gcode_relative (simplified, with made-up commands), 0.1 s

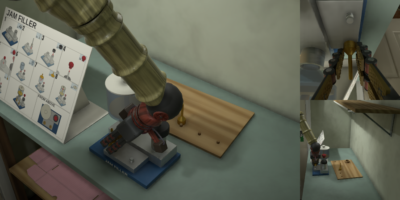R 619 5 69, -19 57 -80, -95 -32 0, 25. Camera 282 -686 810, 44 66 -62, 83 -55 0

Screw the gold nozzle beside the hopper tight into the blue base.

G91 G1 X-0.2 Y-0.4 Z0.1 A0.0 B0.2 C-1.5 S18.7
